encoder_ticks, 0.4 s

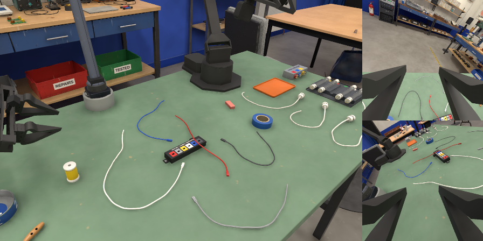R joints 31 -9 143 90 50 75, 256 -169 934, 0 89 -45, 93 -16 -32, 46. L joints 16 -39 125 7 25 -168, 393 366 1146, 88 -30 -36, -19 -93 31, 47. Camera 816 -196 1268, -69 46 -56, 54 84 1
2403,1947,3673,3073,2614,2899,46,2225,1609,3470,2131,2328,134,47

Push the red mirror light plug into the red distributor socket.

2451,1964,3625,2912,2590,2850,20,2259,1692,3428,2115,2337,405,16
